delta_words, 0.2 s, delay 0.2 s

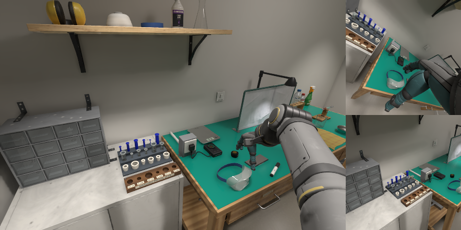R 243 352 423, 0 100 0, -4 0 100, 81, tips 13 -10 103, 20 89 104, 5 90 105. Base. Head -2 25. Camera 634, 0 43 90, 100 0 0

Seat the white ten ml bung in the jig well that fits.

R right 1 up 1 near 2 B506502510
